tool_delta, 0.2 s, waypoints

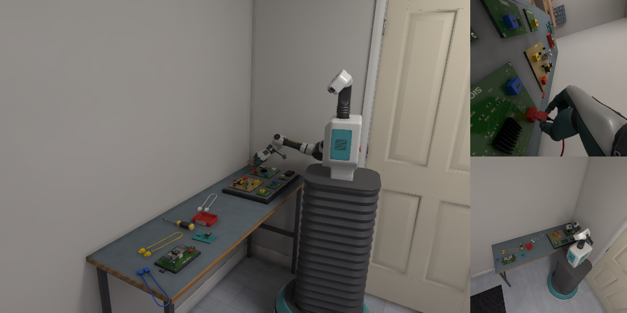R 148 800 2226, -58 80 19, -50 -16 -85, 6, tips 17 32 124, 16 62 125, 6 45 62, -11 43 56, -22 42 51. Base. Camera 888, 0 31 95, 100 -1 0

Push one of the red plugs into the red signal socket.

R503498500504495497494t501514496i502486495m500499501r501500500l500500500 B500500500
